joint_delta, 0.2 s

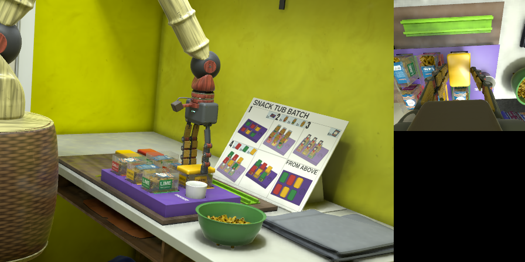R joints 16 21 35 91 0 33 -17, 565 -153 891, 1 0 -100, 1 -100 0, 64. Torso joints 262. Base. Camera -464 -1613 1314, 56 81 -18, 83 -56 9

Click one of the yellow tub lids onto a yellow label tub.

R500500500500499499500505 B500500500
